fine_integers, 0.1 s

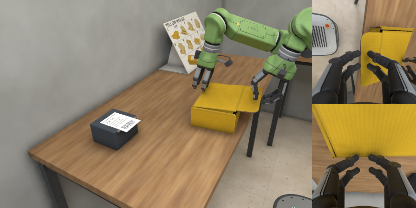R 593 -31 97, 20 1 -98, -6 100 0, 21, tips 19 -19 146, 18 18 146, -18 19 147, -18 -19 147. L 360 27 121, 33 2 -94, 94 6 33, 14, tips 18 15 146, 18 -15 146, -18 -15 147, -18 15 147. Base. Camera 308 828 512, 44 -76 -48, -88 -48 -5
59346,-3124,9724,-923,29358,76,2081,1886,-1855,14639,1842,1825,14626,-1842,1936,14662,-1842,-1890,14662,36020,2729,12085,19781,21099,3581,1386,1834,1474,14636,1842,-1512,14632,-1842,-1542,14663,-1842,1505,14668,0,0,0

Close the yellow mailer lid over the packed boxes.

59392,-3238,8597,-941,29332,61,2630,1866,-2004,14736,1842,2159,14825,-1842,1940,14675,-1842,-1963,14601,36064,2220,12039,19886,21161,3347,1394,1834,1532,14639,1842,-1520,14627,-1842,-1604,14646,-1842,1435,14663,5,7,3
